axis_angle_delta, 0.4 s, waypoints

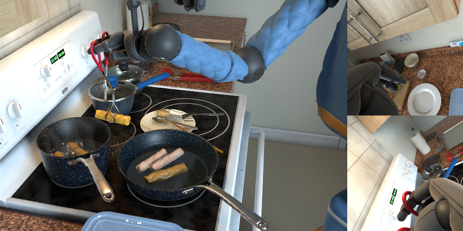R 587 -468 370, 73 -63 -28, -68 -70 -22, 2, tips 11 35 122, 25 60 123, 6 45 63, -14 43 56. L 536 -73 568, 0 0 -100, -100 0 0, 96, tips 17 13 122, 29 -106 123, 6 -107 125, -18 -107 121. Camera 879 351 686, -46 -73 -51, -85 53 1

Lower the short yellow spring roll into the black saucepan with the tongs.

right position: 0.0 0.0 0.0; rotation: -0.21 0.46 0.86 0.1; gripper: 0.0; thumb: 0.3 1.0 -0.3; index: 0.0 -0.8 -0.3; middle: 0.0 0.0 0.0; ring: 0.0 0.0 0.0
left position: -0.1 0.0 -0.3; rotation: -0.78 -0.60 -0.21 0.1
